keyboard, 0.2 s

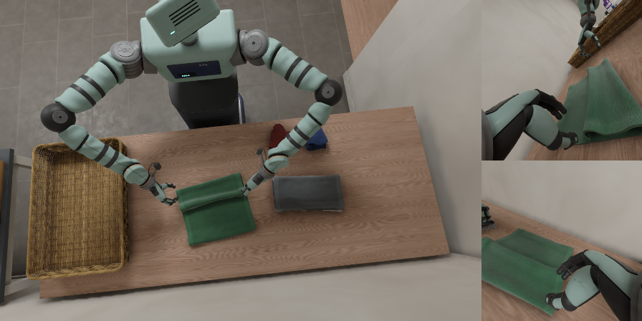R -293 1102 83, 51 85 13, 22 1 -97, 36, tips 12 15 104, 18 64 105, 3 64 105. L 17 1097 98, -23 93 -27, 64 36 68, 35, tips 12 -16 104, 18 -64 105, 3 -63 105. Base. Camera 1186, -1 98 20, 100 1 0

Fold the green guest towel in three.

R> d7 r10 w8 k4 q1 j5 z3 index 0 1 0 L> a7 r9 w12 i2 q6 z3 middle 0 -1 0
